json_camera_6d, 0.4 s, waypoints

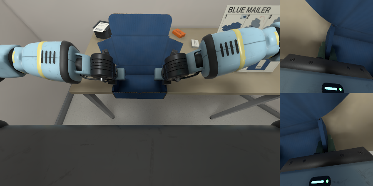R 121 -80 516, 0 3 100, 100 1 0, 10. L -121 -83 516, 1 1 100, 100 2 -1, 9. Base. Head 0 62. Camera 445, 0 -47 -88
{"right": {"position": [0.121, -0.080, 0.516], "rotation": [0.010, -1.000, 0.026, 1.000, 0.010, -0.004], "gripper": 0.010}, "left": {"position": [-0.121, -0.083, 0.516], "rotation": [0.016, -1.000, 0.012, 1.000, 0.016, -0.014], "gripper": 0.009}, "base": [0.000, 0.000, 0.000], "head": [0.000, 1.082]}

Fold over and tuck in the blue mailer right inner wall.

{"right": {"position": [0.124, -0.079, 0.522], "rotation": [-0.002, -1.000, 0.011, 1.000, -0.002, -0.007], "gripper": 0.022}, "left": {"position": [-0.123, -0.082, 0.519], "rotation": [0.019, -1.000, 0.007, 0.999, 0.019, -0.027], "gripper": 0.000}, "base": [0.000, 0.000, 0.000], "head": [-0.001, 1.081]}
